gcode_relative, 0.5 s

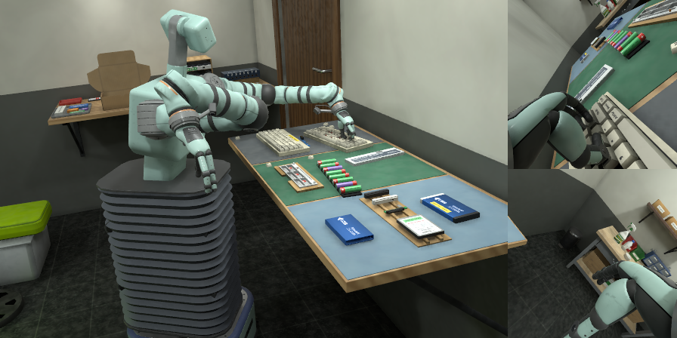R 379 -591 1053, 0 0 -100, 60 -80 0, 81, tips 13 -10 103, 18 89 104, 3 90 105. L 604 317 849, 10 -12 -99, -61 77 -16, 11, tips 14 -23 89, 14 -57 91, 5 -36 62. Base. Camera 744 -1460 1413, -27 90 -35, 96 25 -9

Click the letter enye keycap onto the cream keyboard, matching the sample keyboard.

T1 G91 G1 X-0.2 Y-0.8 Z-0.5
T2 G91 G1 X-0.4 Y-1.2 Z-13.6 A0.0 B0.0 C0.0 S12.5
T2 M100 (thumb) 0.9 1.5 0.7
M100 (base) 0.1 0.1 0.0
